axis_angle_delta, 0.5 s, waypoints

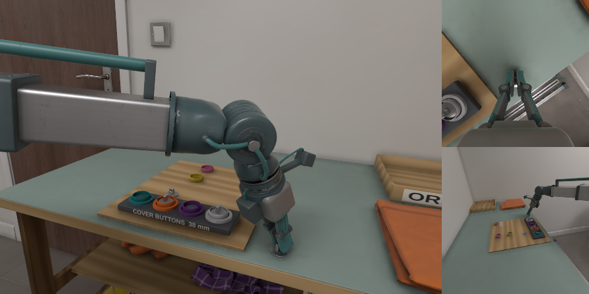R 731 449 24, 25 34 -91, 81 -59 0, 5. Camera 768 -1 320, -31 91 -28, 94 33 3

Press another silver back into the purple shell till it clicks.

position: -2.2 0.4 3.4; rotation: 0.00 0.00 -1.00 5.9; gripper: 0.0
